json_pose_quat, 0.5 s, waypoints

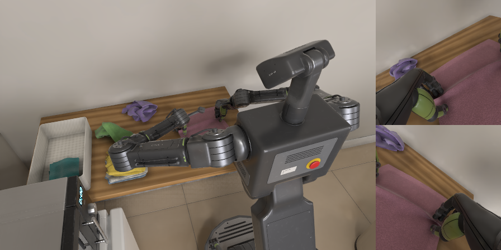R 473 30 918, 2 15 -99, 99 10 4, 12, tips 15 30 125, 21 55 126, 4 59 125, -13 52 122, -28 56 110. L 454 226 918, 5 -15 -99, -99 -10 -4, 24, tips 16 -20 124, 21 -58 125, 5 -60 125, -12 -55 122, -28 -55 109. Base. Camera -444 442 1863, 68 -19 -71, -29 -95 -3
{"right": {"position": [0.473, 0.030, 0.918], "rotation": [0.043, -0.667, -0.741, -0.064], "gripper": 0.012, "thumb": [0.015, 0.030, 0.125], "index": [0.021, 0.055, 0.126], "middle": [0.004, 0.059, 0.125], "ring": [-0.013, 0.052, 0.122], "little": [-0.028, 0.056, 0.110]}, "left": {"position": [0.454, 0.226, 0.918], "rotation": [0.038, 0.738, -0.671, 0.069], "gripper": 0.024, "thumb": [0.016, -0.020, 0.124], "index": [0.021, -0.058, 0.125], "middle": [0.005, -0.060, 0.125], "ring": [-0.012, -0.055, 0.122], "little": [-0.028, -0.055, 0.109]}, "base": [0.000, 0.000, 0.000]}

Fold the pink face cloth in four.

{"right": {"position": [0.473, 0.029, 0.915], "rotation": [0.044, -0.667, -0.741, -0.062], "gripper": 0.000, "thumb": [0.015, 0.038, 0.124], "index": [0.021, 0.048, 0.124], "middle": [0.004, 0.055, 0.125], "ring": [-0.013, 0.047, 0.121], "little": [-0.028, 0.049, 0.109]}, "left": {"position": [0.454, 0.227, 0.915], "rotation": [0.039, 0.737, -0.671, 0.069], "gripper": 0.018, "thumb": [0.015, -0.018, 0.124], "index": [0.021, -0.049, 0.124], "middle": [0.004, -0.052, 0.125], "ring": [-0.013, -0.047, 0.122], "little": [-0.028, -0.050, 0.109]}}
